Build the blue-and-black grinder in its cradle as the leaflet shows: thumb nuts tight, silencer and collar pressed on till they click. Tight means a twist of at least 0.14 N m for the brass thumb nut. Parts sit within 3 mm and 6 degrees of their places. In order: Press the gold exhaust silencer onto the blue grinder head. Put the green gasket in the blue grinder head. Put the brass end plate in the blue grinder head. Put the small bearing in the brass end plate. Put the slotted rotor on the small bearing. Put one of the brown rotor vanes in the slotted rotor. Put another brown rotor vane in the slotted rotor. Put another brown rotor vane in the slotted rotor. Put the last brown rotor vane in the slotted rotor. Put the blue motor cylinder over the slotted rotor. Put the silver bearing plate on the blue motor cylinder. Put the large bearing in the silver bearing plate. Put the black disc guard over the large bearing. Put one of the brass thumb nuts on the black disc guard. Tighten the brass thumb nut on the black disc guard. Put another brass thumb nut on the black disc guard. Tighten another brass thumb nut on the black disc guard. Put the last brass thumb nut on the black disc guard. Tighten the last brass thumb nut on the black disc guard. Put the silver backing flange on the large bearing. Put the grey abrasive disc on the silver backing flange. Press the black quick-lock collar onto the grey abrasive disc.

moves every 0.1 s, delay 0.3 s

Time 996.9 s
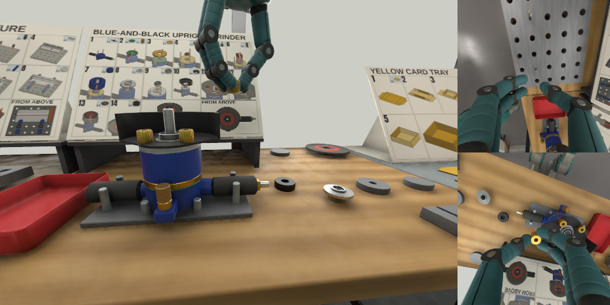C516 R497488309496600498408496461006t500488645i512512646m488512646e575438300 L376486281500600500507500600019t500519645i512482646m488482647e360442210 E494516

R474510506501510500500e475502501
R488524503501504501500
R497527501500501501500
R500523500
R500514500
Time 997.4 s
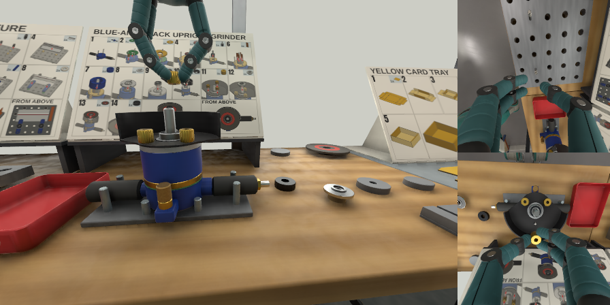C516 R478485314497600499401497484006t500488645i512512646m488511646e552435302 L376486281500600500507500600019t500519645i512482646m488482647e361442210 E494516

R500506500
R500502500
hold
hold
hold
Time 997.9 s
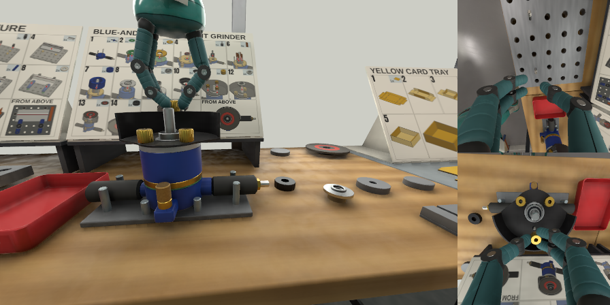C516 R477495315496600499401496485006t500488645i512512646m488511646e552440303 L376486281500600500507500600019t500519645i512482646m488482647e360442210 E494516

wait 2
R501508499501500501500
R501515498
R501515499
R500512500
R500509499
R500506499500500501500
